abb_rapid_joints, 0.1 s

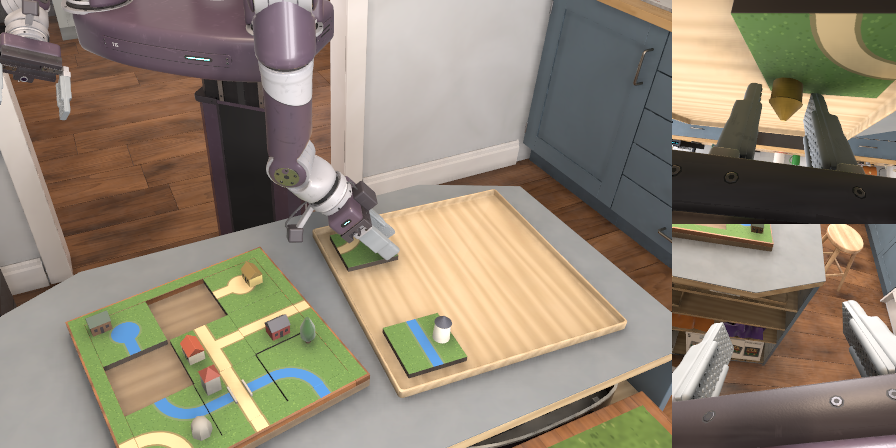R joints 55 16 58 131 -77 -63 122, 288 -177 210, 70 51 -50, 71 -56 43, 94. L joints 25 46 53 93 77 -44 18, 215 429 36, -29 61 -74, -90 -43 0, 38. Torso joints 836. Base. Camera 993 633 688, -74 -28 -61, -35 94 0
T_ROB_R: MoveAbsJ [55.3,16.0,58.0,130.9,-77.4,-62.7,121.8], vmax, fine, tool0;
T_ROB_R: g_MoveTo 94.0;
T_ROB_L: MoveAbsJ [25.4,45.5,53.0,93.5,77.3,-43.9,17.5], vmax, fine, tool0;
T_ROB_L: g_MoveTo 37.7;
Set_torso [835.8];
Set_base [0.0,0.0,0.0];

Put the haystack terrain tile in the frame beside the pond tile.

T_ROB_L: MoveAbsJ [25.3,45.4,53.0,93.6,77.4,-43.9,17.4], vmax, fine, tool0;
T_ROB_L: g_MoveTo 0.0;
